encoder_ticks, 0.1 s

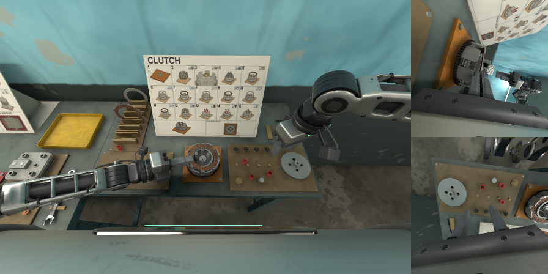R joints 86 64 -104 130 77 -78 48, 322 -230 133, 0 0 -100, -33 94 0, 42. L joints 24 58 -80 113 20 12 -75, 315 54 64, 36 -90 -26, 9 -24 97, 2. Torso joints 476. Base. Head 0 57. Camera 110 0 527, 54 0 -84, 0 -100 0
3027,2781,868,3531,2927,1161,2596,42,2319,2704,1142,3330,2281,2183,1195,2,476,0,0,2048,2047,2700

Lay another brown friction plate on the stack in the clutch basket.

3027,2781,868,3530,2927,1161,2596,42,2319,2704,1142,3329,2281,2183,1196,17,476,0,0,2048,2048,2698
